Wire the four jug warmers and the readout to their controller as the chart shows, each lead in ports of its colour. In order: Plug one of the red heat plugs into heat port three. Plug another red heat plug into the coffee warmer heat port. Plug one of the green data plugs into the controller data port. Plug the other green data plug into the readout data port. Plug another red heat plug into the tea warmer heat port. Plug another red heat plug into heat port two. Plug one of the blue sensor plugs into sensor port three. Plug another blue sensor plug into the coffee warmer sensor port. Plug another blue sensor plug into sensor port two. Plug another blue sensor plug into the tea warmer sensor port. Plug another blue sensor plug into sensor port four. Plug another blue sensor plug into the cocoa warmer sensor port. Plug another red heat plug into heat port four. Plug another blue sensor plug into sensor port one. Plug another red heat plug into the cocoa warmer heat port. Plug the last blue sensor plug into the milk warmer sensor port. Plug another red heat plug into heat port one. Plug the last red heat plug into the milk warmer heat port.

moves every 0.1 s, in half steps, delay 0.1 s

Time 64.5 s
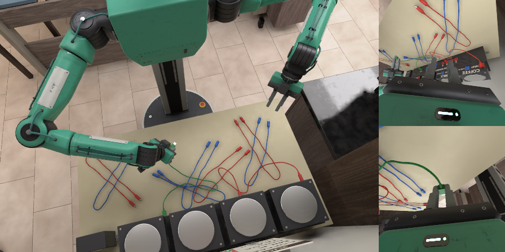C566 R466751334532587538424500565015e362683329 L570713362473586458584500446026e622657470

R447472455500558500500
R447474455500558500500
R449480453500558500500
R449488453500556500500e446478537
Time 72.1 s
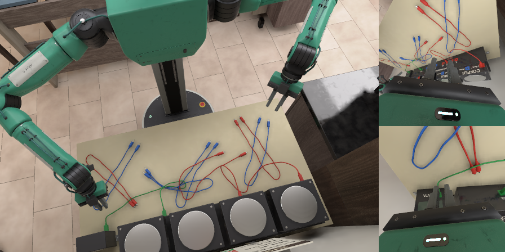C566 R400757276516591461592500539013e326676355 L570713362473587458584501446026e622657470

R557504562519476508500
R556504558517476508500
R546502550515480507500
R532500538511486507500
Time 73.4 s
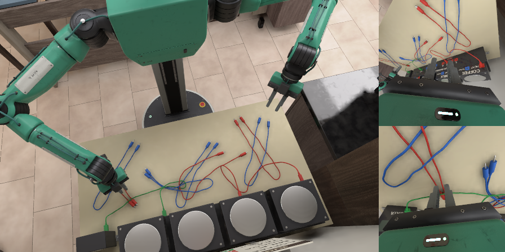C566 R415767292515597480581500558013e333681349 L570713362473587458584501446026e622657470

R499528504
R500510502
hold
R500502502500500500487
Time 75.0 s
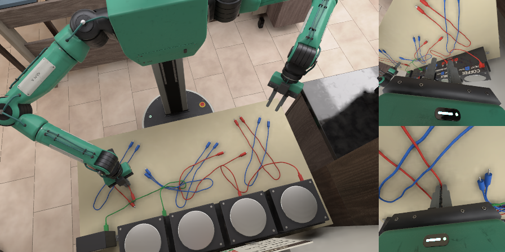C566 R417772301512597479586500551003e333683350 L570713362473587458584501446026e622657470

R505502524
R500500508500502500500
hold
R500494502
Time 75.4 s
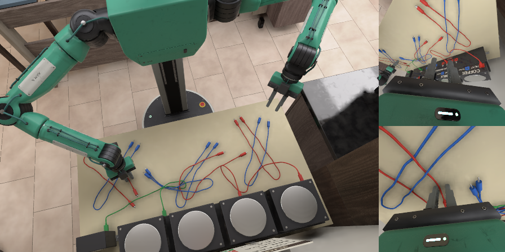C566 R418773306511597478589500546016e332685351 L570713362473587458584501446026e622657470

R500474498
R502450490495500497500
R511440468482500490500
R521442445471500485510e493486503
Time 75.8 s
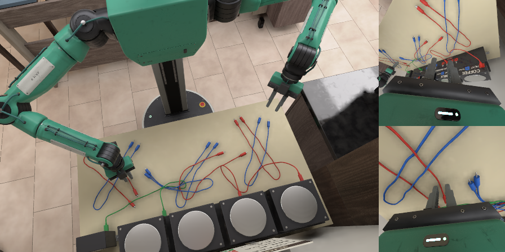C566 R418768305512596476589500546016e331683352 L570713362473587458584501446026e622657470

R522456441469500485500e498492500
R517470451474500486500
R510486474485500493500
hold
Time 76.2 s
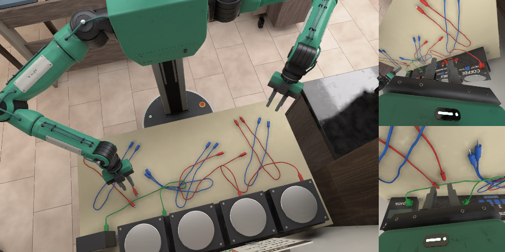C566 R423758293522588458589500546026e330681352 L570713362473587458584501446026e622657470

R500498502
hold
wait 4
R497500503
hold
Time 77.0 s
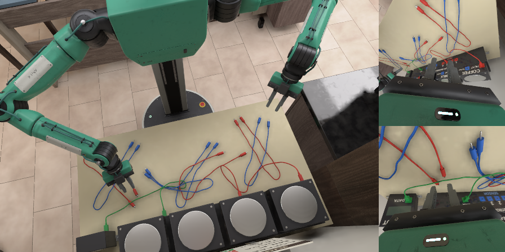C566 R423758292522587456589500546026e330681352 L570713362473587458584501446026e622657470

hold
hold
R509524496500492498500
R516550493500486498500
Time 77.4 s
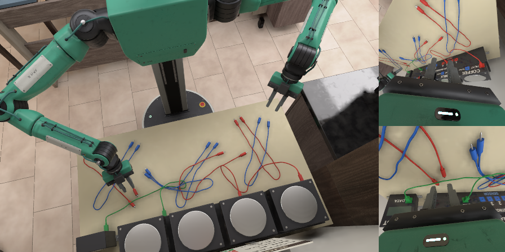C566 R423758292523587456589500546026e330681353 L570713362473587458584501446026e622657470

R513562495498488500500
R507558497498494500500
R502544500
R500528502
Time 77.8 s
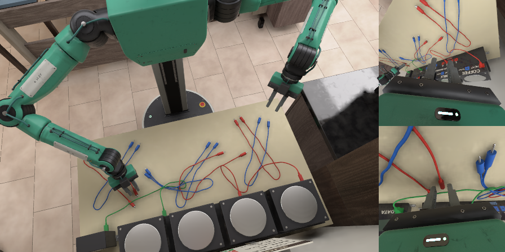C566 R426771291527587457585500553026e333687351 L570713362473587458584501446026e622657470

hold
R500504502
R500504502
hold
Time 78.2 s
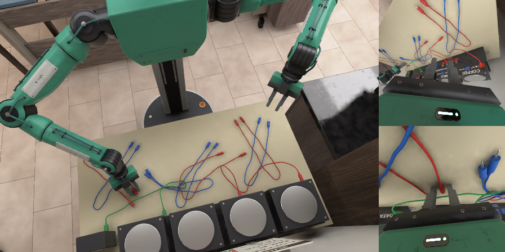C566 R426773291527586457585500552026e334689351 L570712362473587458584501446026e622657470

R500504502502500500474
hold
hold
hold
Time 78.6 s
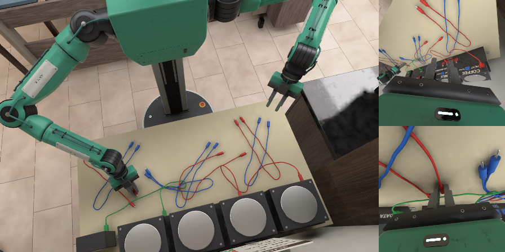C566 R426773291526587457585500552012e334689351 L570713362473587458584501446026e622657470

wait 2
R496482507
R497458512e489476502
R513434507500506500500e498474491
R534422504500512500500e513484480
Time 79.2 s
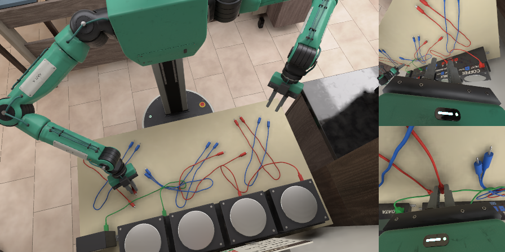C566 R426767292526587457586500552011e333686351 L570713362473587458584501446026e622657470

R551422499500516500500e530494468
R562426498500518500500e542498458
R566428497500520500500e552500452
R564428496500520500500e556498451
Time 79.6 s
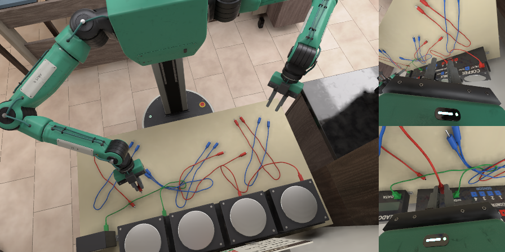C566 R437751292521587455591500541011e338684345 L570713362473587458584501446026e622657470

R563434492500518500500e563496451
R560442481498518500500
R548470462498516500500
R533498446500512500500
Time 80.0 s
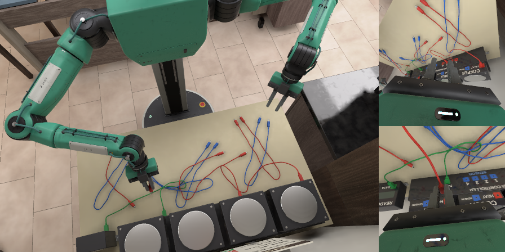C566 R451738289514586452596500528011e351683335 L570713362473587458584501446026e622657470

R521514445500508500500
R510516457
R501508478498502500500
R499500496
